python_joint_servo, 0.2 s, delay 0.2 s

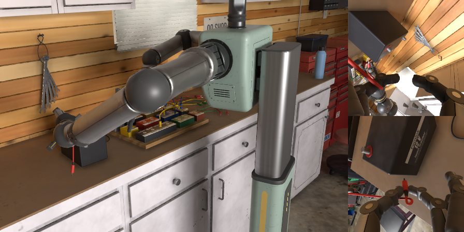R joints 90 14 -100 108 -48 -24 -98, 507 151 147, 34 52 -79, 15 -85 -50, 5, tips 0 -13 144, 23 78 145, 0 10 147, -23 84 143. L joints 68 100 -101 110 15 35 -68, 518 391 238, 69 -70 -17, 53 34 77, 20, tips 0 19 129, 23 -103 129, 0 -18 131, -23 -102 129. Torso joints 833. Base. Camera -381 1207 658, 47 -82 -33, -87 -50 -2
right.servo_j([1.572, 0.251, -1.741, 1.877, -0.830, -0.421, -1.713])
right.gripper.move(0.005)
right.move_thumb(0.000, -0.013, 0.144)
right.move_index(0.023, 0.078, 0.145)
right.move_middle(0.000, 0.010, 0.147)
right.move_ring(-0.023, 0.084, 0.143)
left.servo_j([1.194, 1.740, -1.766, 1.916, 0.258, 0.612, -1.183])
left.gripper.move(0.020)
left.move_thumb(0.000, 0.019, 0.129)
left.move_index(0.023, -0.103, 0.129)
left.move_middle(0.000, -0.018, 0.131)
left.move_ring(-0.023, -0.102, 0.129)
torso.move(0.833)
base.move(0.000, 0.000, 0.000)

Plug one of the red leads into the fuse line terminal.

right.gripper.move(0.000)
right.move_thumb(0.000, 0.011, 0.132)
right.move_middle(0.000, -0.025, 0.124)
right.move_ring(-0.023, 0.089, 0.140)
left.servo_j([1.194, 1.740, -1.765, 1.914, 0.256, 0.614, -1.183])
left.gripper.move(0.019)
left.move_thumb(0.000, 0.020, 0.129)
left.move_index(0.023, -0.103, 0.130)
left.move_middle(0.000, -0.017, 0.130)
left.move_ring(-0.023, -0.103, 0.129)
